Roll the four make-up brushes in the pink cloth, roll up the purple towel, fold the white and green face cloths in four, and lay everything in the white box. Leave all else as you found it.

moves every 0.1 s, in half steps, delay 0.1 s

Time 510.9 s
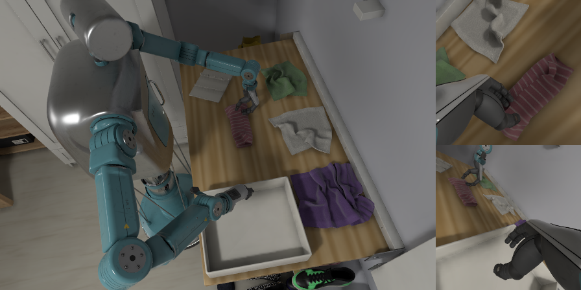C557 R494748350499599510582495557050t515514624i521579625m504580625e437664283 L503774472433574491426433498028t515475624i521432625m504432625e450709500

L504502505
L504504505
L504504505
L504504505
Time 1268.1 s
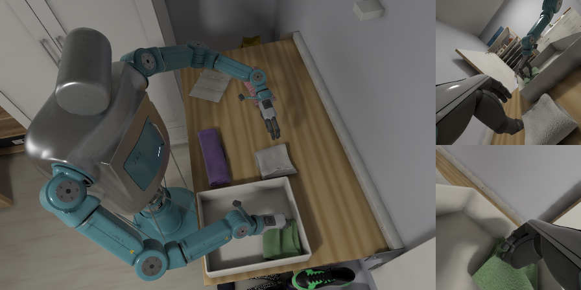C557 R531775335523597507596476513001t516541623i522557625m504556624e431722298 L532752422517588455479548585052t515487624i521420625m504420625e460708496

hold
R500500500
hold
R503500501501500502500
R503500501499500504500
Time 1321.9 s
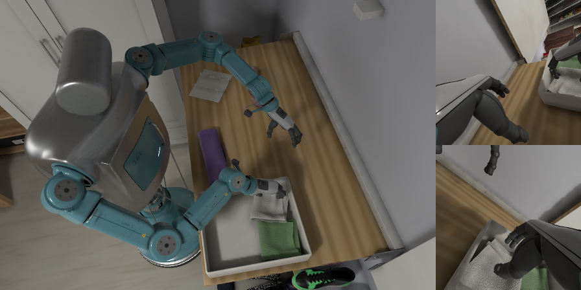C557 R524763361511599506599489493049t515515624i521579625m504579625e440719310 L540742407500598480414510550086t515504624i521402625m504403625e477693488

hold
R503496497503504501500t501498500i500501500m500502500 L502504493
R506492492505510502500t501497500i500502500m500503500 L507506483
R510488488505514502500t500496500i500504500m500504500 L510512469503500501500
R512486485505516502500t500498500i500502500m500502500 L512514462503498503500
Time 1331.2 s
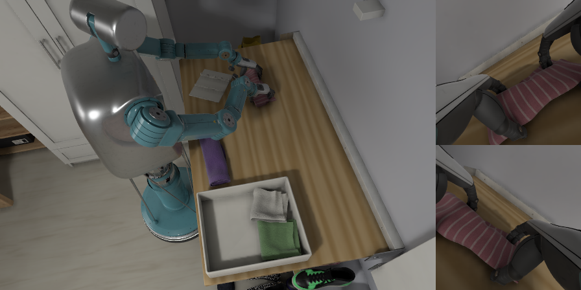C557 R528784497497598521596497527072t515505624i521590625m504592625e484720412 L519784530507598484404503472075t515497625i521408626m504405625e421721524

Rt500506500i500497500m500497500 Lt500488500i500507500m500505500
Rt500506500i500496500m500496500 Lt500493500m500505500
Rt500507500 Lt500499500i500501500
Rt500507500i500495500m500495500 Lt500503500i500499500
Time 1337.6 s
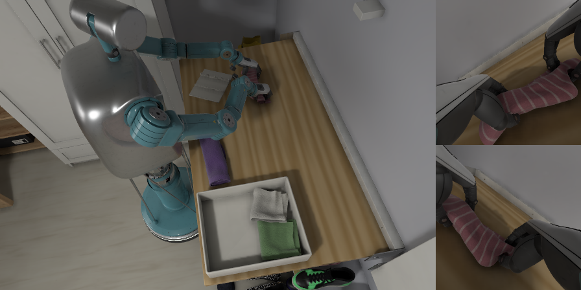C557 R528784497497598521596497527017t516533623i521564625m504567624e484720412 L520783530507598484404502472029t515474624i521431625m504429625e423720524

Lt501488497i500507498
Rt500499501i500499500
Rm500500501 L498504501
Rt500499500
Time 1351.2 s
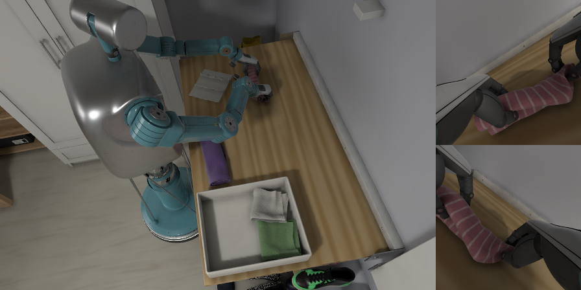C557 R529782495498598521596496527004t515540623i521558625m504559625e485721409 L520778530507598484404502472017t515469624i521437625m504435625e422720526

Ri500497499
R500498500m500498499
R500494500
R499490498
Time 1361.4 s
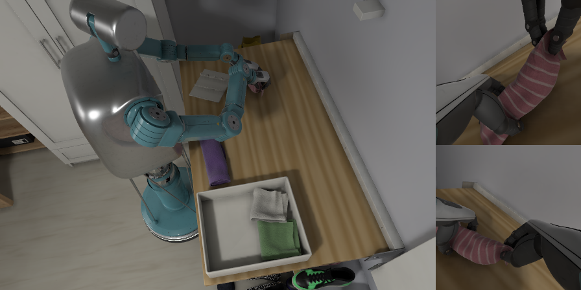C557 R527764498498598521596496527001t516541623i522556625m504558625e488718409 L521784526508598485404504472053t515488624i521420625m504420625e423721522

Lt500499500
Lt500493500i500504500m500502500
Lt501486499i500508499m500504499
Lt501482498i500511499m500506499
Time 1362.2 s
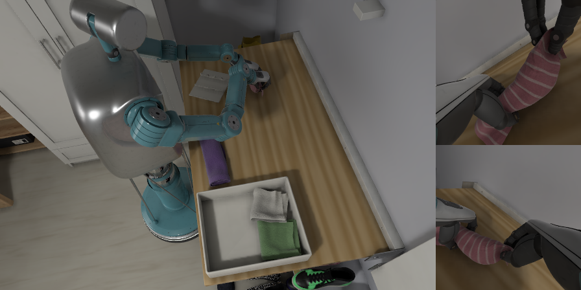C557 R527764498498598521596496527001t516541623i522556625m504558625e488718409 L521784526509598485404504472024t516469622i521433624m504428624e423721522

L500506500t500499500i500503500
Lt500502501i500501500
Lt499503502m500502501
Lt500503501i500499500
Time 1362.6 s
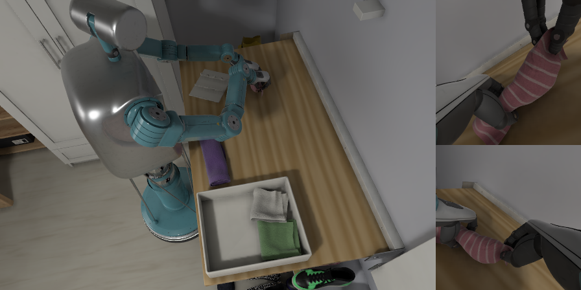C557 R527764498498598521596496527001t516541623i522556625m504558625e488718409 L522784526509598485404505472022t516470623i521434624m504431624e424721522

L497508499t500503501
Lt500504501i500498501m500500501
L497508499t500501501i500498501m500499501
Lt500497500i500501500m500500501
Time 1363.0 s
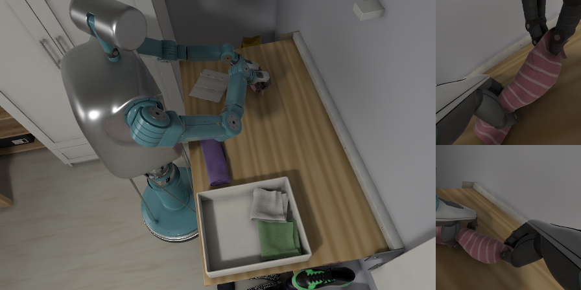C557 R527764498498598521596496527001t516541623i522556625m504558625e488718409 L522784526509598485404505472024t516471624i521432625m504431625e424721522

Lt500493499i500505499m500502500
hold
L498508501t501490497i500507498m500504499
Lt501488496i500508498m500505499
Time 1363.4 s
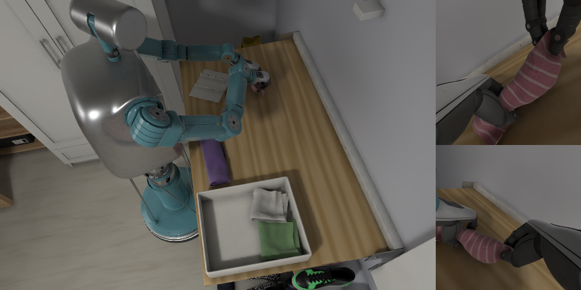C557 R527764498498598521596496527001t516541623i522556625m504558625e488718409 L522784526509598485404505472018t516466623i521435625m504432624e424721522

hold
hold
Li500505499m500503500
hold
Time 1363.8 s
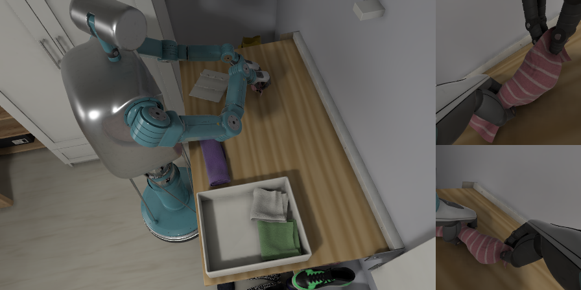C557 R527764498498598521596496527001t516541623i522556625m504558625e488718409 L522784526509598485404505472006t516459621i521439624m504436623e424721521

L497506499t500496499
L497508499m500502500
Li499505498
Lt501495499m500502500
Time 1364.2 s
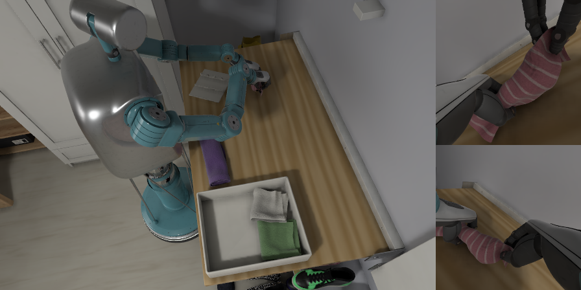C557 R527764498498598521596496527001t516541623i522556625m504558625e488718409 L522784526509598485404505472005t516459621i521440624m504437623e424721521

hold
Li500505499
hold
hold
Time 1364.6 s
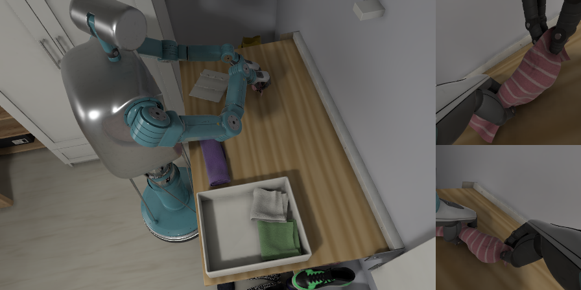C557 R527764498498598521596496527001t516541623i522556625m504558625e488718409 L522784526509598485404505472005t516458621i521439624m504437623e424721521

Li500506498m500503500
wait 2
L498500501
L497500499
L497498499
L498494501t501494498
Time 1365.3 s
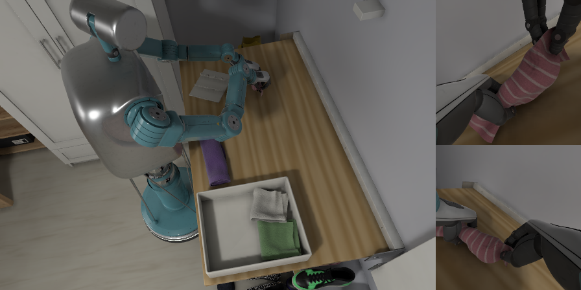C557 R527764498498598521596497527001t516541623i522556625m504558625e488718409 L522784526508598485404504472005t516459621i521440624m504438624e424721521

hold
Lt500497499i499505499m500501500
Lt500501501i500502500m500500501
Lt500503501i500501500
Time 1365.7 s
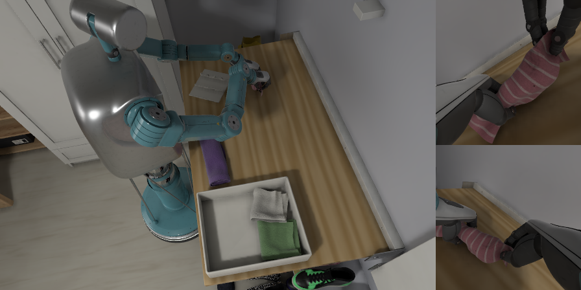C557 R527764498498598521596496527001t516541623i522556625m504558625e488718409 L522783526508598485404504472005t516459621i521440624m504438624e424721522

Lt500502501
Lt500500501i500502500
Lt500499500
L500498500t500498500m500501500
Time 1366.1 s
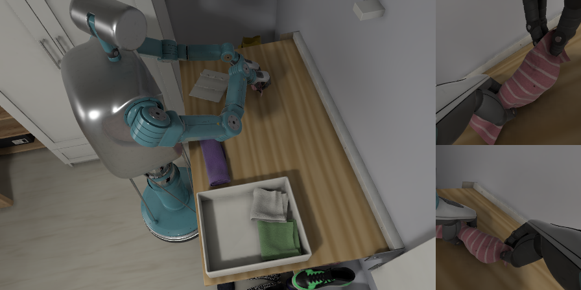C557 R527764498498598521596496527001t516541623i522556625m504558625e488718409 L522783526508598485404504472008t515462623i521440625m504438625e424721522

Lt500497499i500503499
hold
hold
Lm500501500
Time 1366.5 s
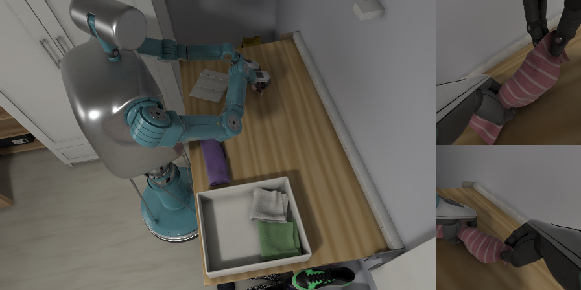C557 R527764498498598521596496527001t516541623i522556625m504558625e488718409 L522783526508598485404504472007t515461623i521440625m504438625e424721522

hold
hold
R502500499 L500496500
L500492500
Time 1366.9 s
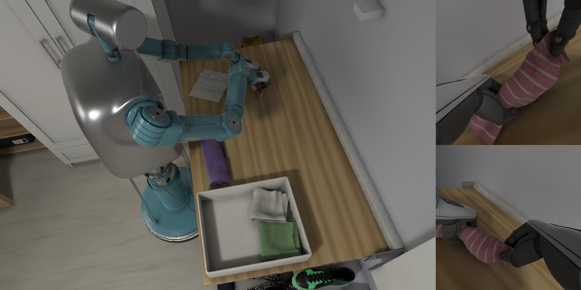C557 R527764498498598521596496527001t516541623i522556625m504558625e488718409 L522783526508598485404504472006t515461623i521440625m504439625e424721522

R503500497501500502500 L499488503
R503502497 L499486503
R505502496 L498484501498500501500t501496499i499503499m500501499
R504502494503500501500 L500482500t501495499i499504499m500502499
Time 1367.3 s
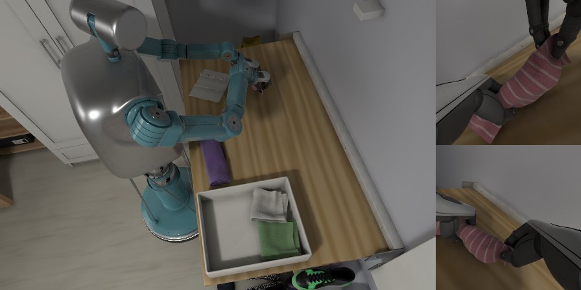C557 R528764497497598522596497527001t516541623i522556625m504558625e489718408 L522780527508598484404504472006t515461623i521440625m504439625e423721523

R504502494 L499482503t501493498i500505498
R502502495 L499484503t501492497i500506498m500502499
R503500497 L499484503498500501500t501491497i500508498m500503499
R503500497 L500484500t501491497
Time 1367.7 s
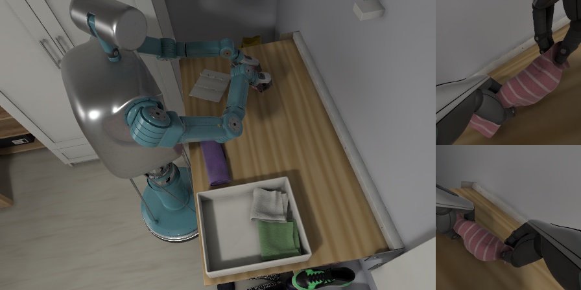C557 R528765496496597523596497527001t516541623i522556625m504558625e489718407 L521777527508598484404503472004t516459622i521441624m504440624e422720525

R505500496503500501500 L500484500
R505502496 L498484501t501491497
R503502497 L499486503497500499500
R501502497 L499490503i499508497
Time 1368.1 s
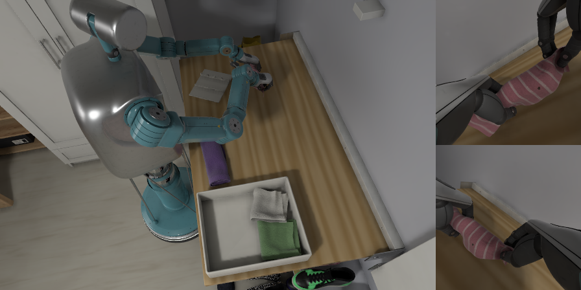C557 R529765496496597524596498527001t516541623i522556625m504558625e489718406 L521774527508598483404503471003t515459622i521441625m504441624e422720526

R501500497
hold
hold
hold
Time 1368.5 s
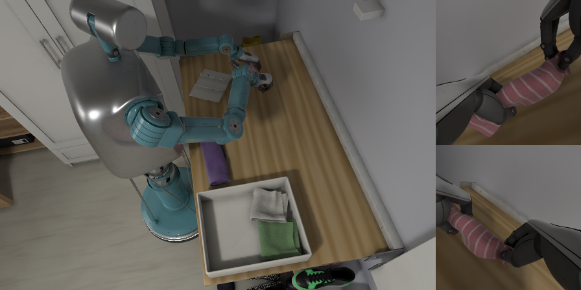C557 R529765495496597524596498527001t516541623i522556625m504558625e489718406 L521773527508598482404503471003t515459622i521441624m504441624e422720526

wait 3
R500494500 L499492498
R497486499 L497484497
R496476495 L494474496
R495470493 L494470494
R495468491500498500500 L495468491500498500500
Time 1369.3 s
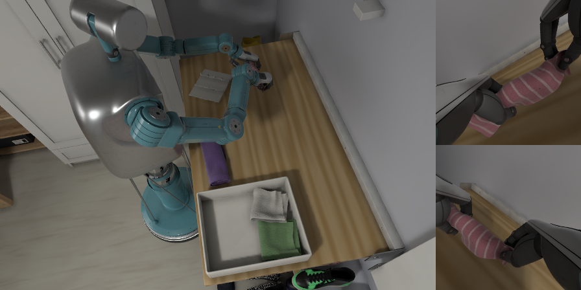C557 R529761495496597524596497527001t516541623i522556625m504558625e490718404 L520769527508598482404503471003t515459622i521441624m504441624e420720527

R495468491 L494468489
R496472489500498500500 L492470490499498503500
R496474489500498500500 L492474488
R493480487 L492478488500498500500
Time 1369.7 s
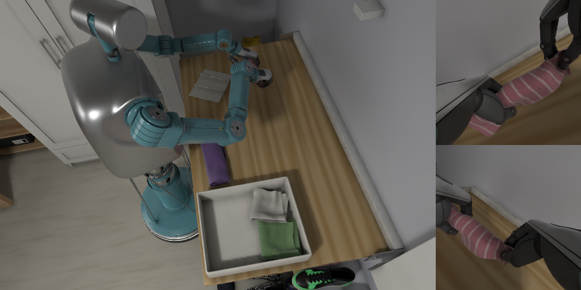C557 R528755493496597524596497528001t516541623i522556625m504558625e492717402 L519763525508598482405502470003t515459622i521441624m504441624e419719529

R493482487500498500500 L491482486
R493484486500496500500 L490482484500498500500
R495486485 L492484484498496501500
R496486482501496502500 L491484482
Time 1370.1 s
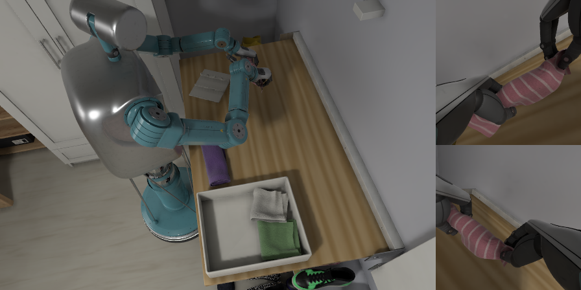C557 R526751490495597524595497530001t516541623i522556625m504558625e493718398 L517759521508598483405503469003t515459622i521441624m504441624e418720529

R496486482 L491486480500496500500
R495486480500496500500 L489486481500496500500
R493488481498494501500e511494477 L487488477500496500500
R494488479498494501500 L489486476500496500500
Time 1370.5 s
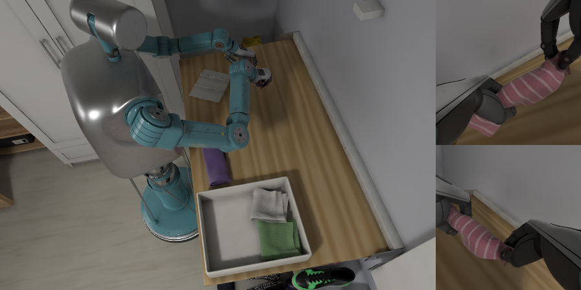C557 R525748486494597524594497533001t516541623i522556625m504558625e495717394 L515756517509598483406502466003t515459622i521441624m504441624e416721529

R496488476500496500500 L491488474500496500500
R495490474500496500500 L490488472500494500500
R493490475500494500500 L487490471498494501500
R494492472500492500500 L487490471498494501500
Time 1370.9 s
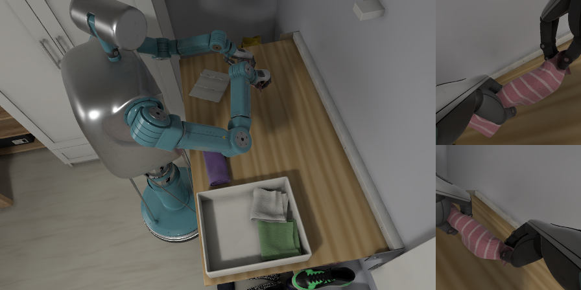C557 R524746480493597523593497537001t516541623i522556625m504558625e496717389 L513754511509598483408502462003t515459622i521441624m504441624e416723527

R494494472500492500500 L487492469500494500500
R496494470500494500500 L486492467500494500500e499506492
R493494469500494500500 L486494467500494500500e499506492
R493494469500492500500 L485494465500492500500e502508487
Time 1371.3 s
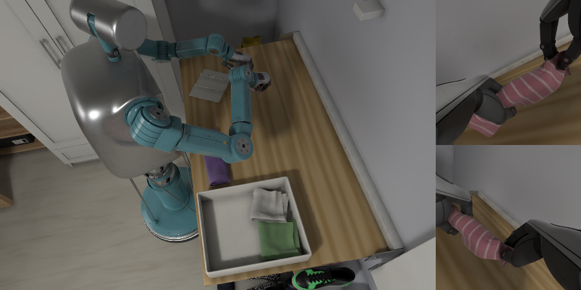C557 R523744475492597523591497541001t516541623i522556625m504558625e497717382 L510752505510598484409502458003t515459622i521441624m504441624e415725525

R495498468500492500500 L487496464500492500500
R497498473500494500500 L489498470500494500500
R497500480498496501500 L492498477500496500500
R497500491
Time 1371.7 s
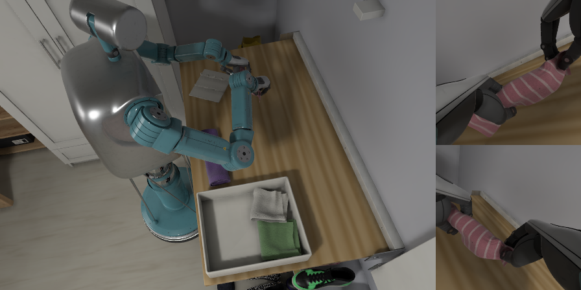C557 R522744469491597523589497546001t516541623i522556625m504558625e497717376 L508752498511598485412502453003t515459622i521441624m504441624e416727522

R499500496 L499500496
hold
hold
hold
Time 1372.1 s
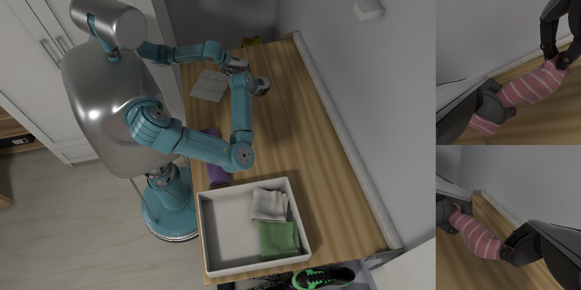C557 R522744468491597522589498546001t516541623i522556625m504558625e497717375 L507752498511598485412502453003t515459622i521441624m504441624e416727522

hold
B499499499
B497498499
B496497498
B495496498
B494496497
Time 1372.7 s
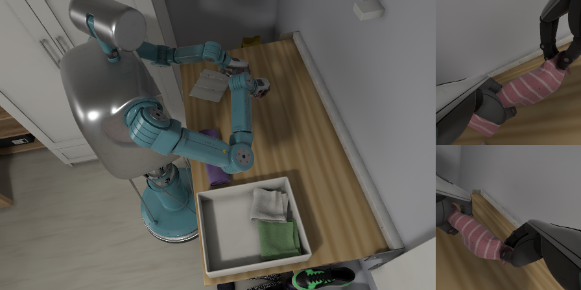C557 R521744466491597522589498545001t516541623i522556625m504558625e496717373 L507752496511598484412502453003t515459622i521441624m504441624e415727520

B494495497
B493495496
B492494496
B492494496
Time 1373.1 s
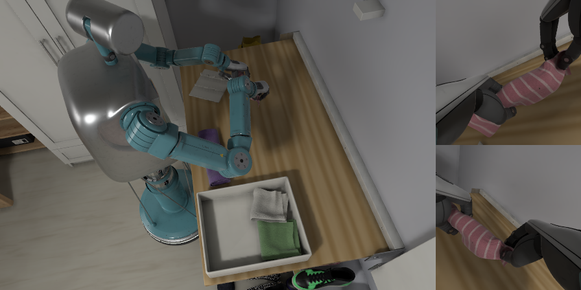C557 R520744462491597522590498544001t516541623i522556625m504558625e494717368 L506752491511598484411502454003t515459622i521441624m504441624e415727516

B492494496
B492494496
B492494496
B493495496
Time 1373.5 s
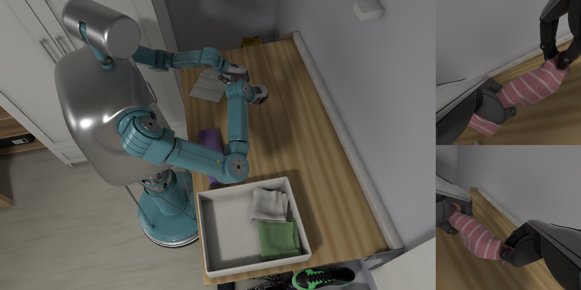C557 R519744456492597523590498543001t516541623i522556625m504558625e491717363 L505752486510598484410502455003t515459622i521441624m504441624e414727512

B494495497
B495496498
B496497498
B497498498
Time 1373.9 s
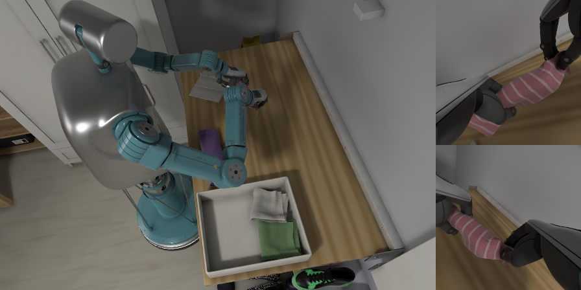C557 R518744452492597523590498543001t516541623i522556625m504558625e489717360 L504752482510598484410502456003t515459622i521441624m504441624e413727509

hold
B499499500
B499499500
B498499499
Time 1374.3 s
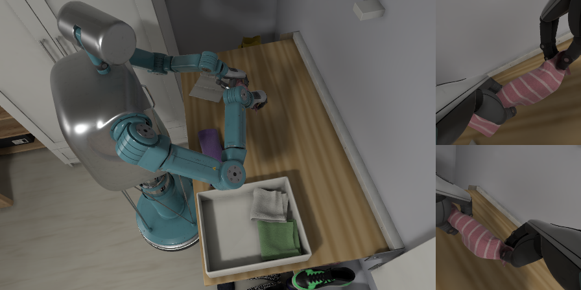C557 R517744451492597523591498542001t516541623i522556625m504558625e489717359 L504752481510598484410502456003t515459622i521441624m504441624e413727508

B496498498
B495496497
B495496497
B494495497
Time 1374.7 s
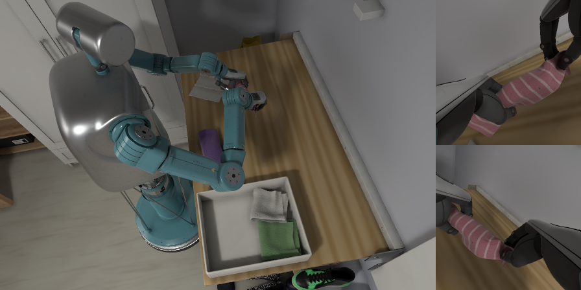C557 R516744448492597523591498542001t516541623i522556625m504558625e487717356 L503752478510598484410502457003t515459622i521441624m504441624e413727506

B493495497
B492494496
B492494496
B492494496
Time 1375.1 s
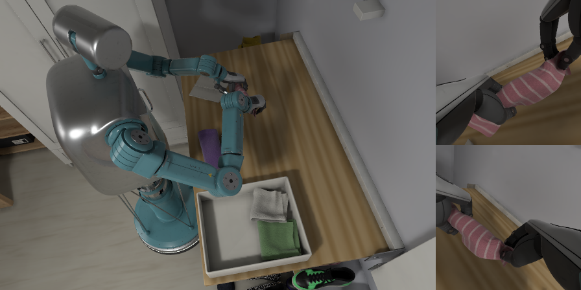C557 R515744443492597523591498541001t516541623i522556625m504558625e485717351 L502752474510598484409502458003t515459622i521441624m504441624e412727502

B492494496
B492494496
B493495496
B494495497
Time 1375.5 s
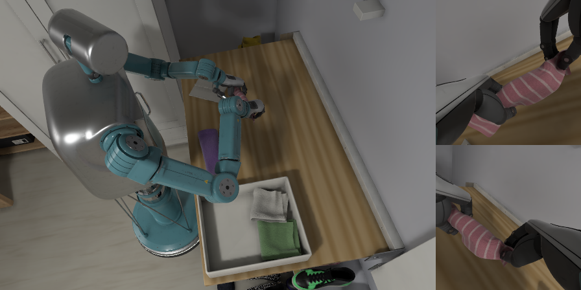C557 R513744437493597523592498539001t516541623i522556625m504558625e482717347 L501752468510598484409502459003t515459622i521441624m504441624e411727498

B494496497
B495496498
B496497498
hold
